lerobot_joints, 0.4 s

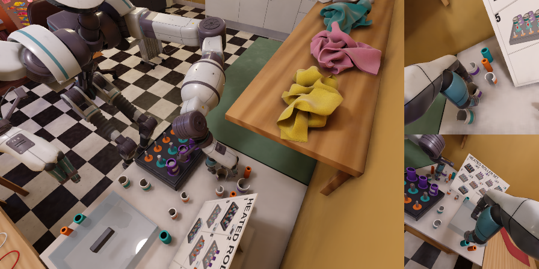R joints 73 125 -35 137 94 -42 34, 489 -456 243, 1 -1 -100, 100 0 1, 29, tips 21 24 153, 22 91 155, 9 55 92. L joints 127 9 -100 85 54 -83 96, 833 -150 47, 0 1 -100, -97 -25 -1, 25, tips 21 -26 154, 23 -89 155, 8 -54 92. Torso joints 291. Base. Camera 960 -480 722, -33 53 -78, 87 50 -3
{"right_j1.pos": 72.9, "right_j2.pos": 125.4, "right_j3.pos": -35.0, "right_j4.pos": 137.4, "right_j5.pos": 93.8, "right_j6.pos": -42.2, "right_j7.pos": 34.1, "right_grip.pos": 24, "right_thumb_x.pos": 21.5, "right_thumb_y.pos": 24.1, "right_thumb_z.pos": 153.2, "right_index_x.pos": 21.9, "right_index_y.pos": 91.4, "right_index_z.pos": 154.5, "right_middle_x.pos": 8.9, "right_middle_y.pos": 54.7, "right_middle_z.pos": 92.4, "left_j1.pos": 127.0, "left_j2.pos": 9.1, "left_j3.pos": -100.1, "left_j4.pos": 85.4, "left_j5.pos": 54.5, "left_j6.pos": -83.1, "left_j7.pos": 96.3, "left_grip.pos": 21, "left_thumb_x.pos": 21.5, "left_thumb_y.pos": -25.9, "left_thumb_z.pos": 153.5, "left_index_x.pos": 22.6, "left_index_y.pos": -88.9, "left_index_z.pos": 154.9, "left_middle_x.pos": 8.3, "left_middle_y.pos": -54.4, "left_middle_z.pos": 92.5, "t1.pos": 291.0, "forward.pos": 0.0, "left.pos": 0.0, "turn_left.pos": 0.0}

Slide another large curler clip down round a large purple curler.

{"right_j1.pos": 73.0, "right_j2.pos": 125.4, "right_j3.pos": -35.0, "right_j4.pos": 137.4, "right_j5.pos": 93.8, "right_j6.pos": -42.2, "right_j7.pos": 34.0, "right_grip.pos": 24, "right_thumb_x.pos": 21.6, "right_thumb_y.pos": 23.5, "right_thumb_z.pos": 153.3, "right_index_x.pos": 22.0, "right_index_y.pos": 91.7, "right_index_z.pos": 154.5, "right_middle_x.pos": 8.9, "right_middle_y.pos": 54.7, "right_middle_z.pos": 92.6, "left_j1.pos": 127.2, "left_j2.pos": 9.2, "left_j3.pos": -99.9, "left_j4.pos": 85.6, "left_j5.pos": 54.7, "left_j6.pos": -83.3, "left_j7.pos": 96.2, "left_grip.pos": 7, "left_thumb_x.pos": 22.5, "left_thumb_y.pos": -37.2, "left_thumb_z.pos": 151.3, "left_index_x.pos": 23.8, "left_index_y.pos": -77.0, "left_index_z.pos": 152.5, "left_middle_x.pos": 8.3, "left_middle_y.pos": -53.9, "left_middle_z.pos": 89.0, "t1.pos": 291.0, "forward.pos": 0.0, "left.pos": -0.1, "turn_left.pos": 0.0}
